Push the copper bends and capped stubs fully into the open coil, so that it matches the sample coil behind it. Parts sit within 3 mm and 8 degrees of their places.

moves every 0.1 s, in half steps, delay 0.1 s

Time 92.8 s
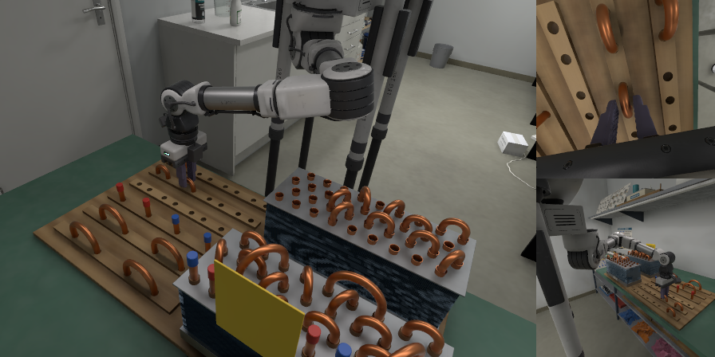C537 R459640426499600500554501584022e542560398

hold
hold
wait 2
R500482500
R504462499
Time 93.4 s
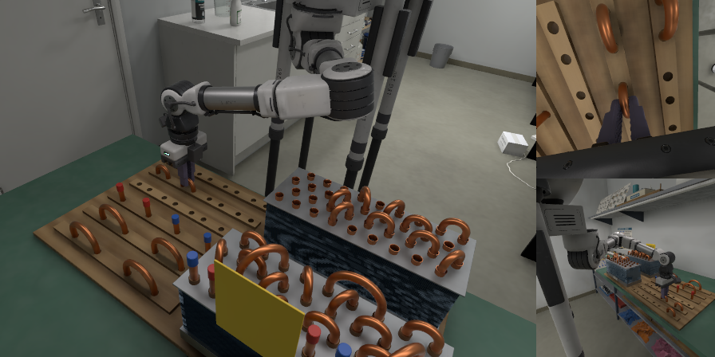C537 R459640426499600500554500584012e542559398

R519444491
R538436480
R560434467
R575434459
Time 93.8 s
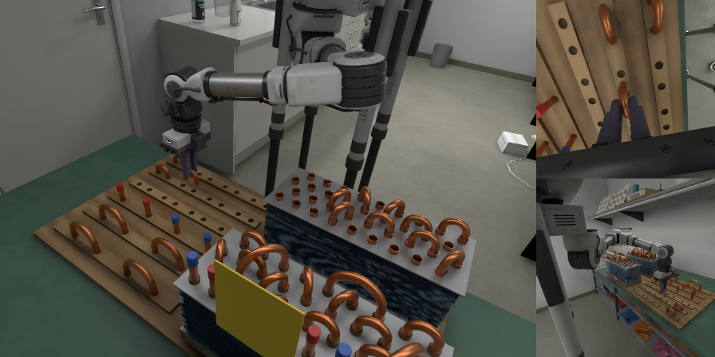C537 R463630424499600500554501584012e548554399

R584436453
R586438453
R586440453500500498500
R584442453e592486547
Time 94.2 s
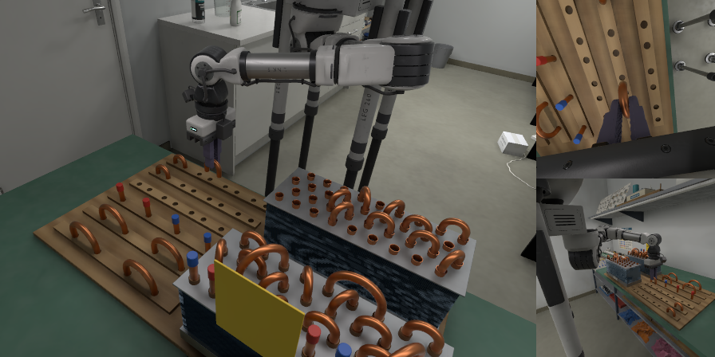C537 R479616415499600500554501584012e569546406

R586442453
R586442453
R588446451
R590452449
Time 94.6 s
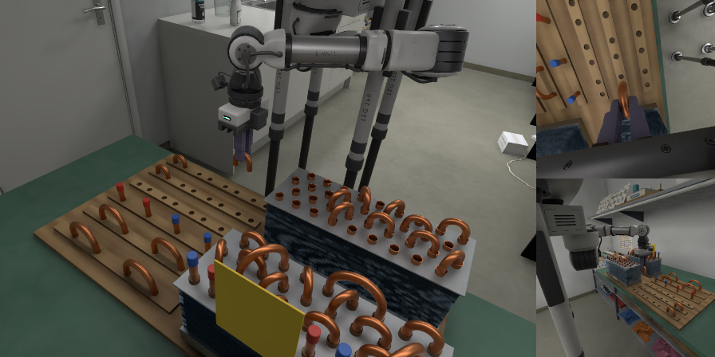C537 R497603405499600500554501584012e588544417

R593460448
R595466448
R595478448
R593488448
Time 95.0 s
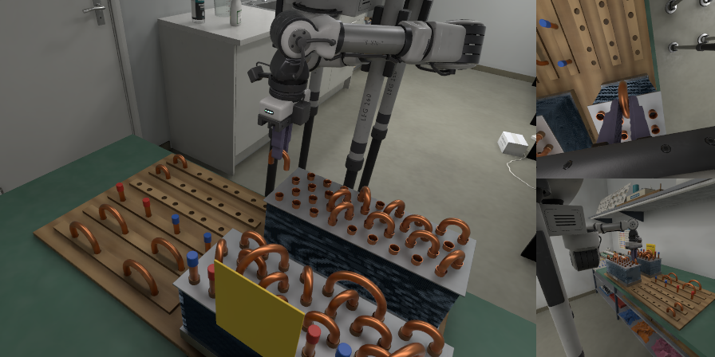C537 R517595395499600500554501584012e601544428

R582500454
R565510462
R537522478
R515526492
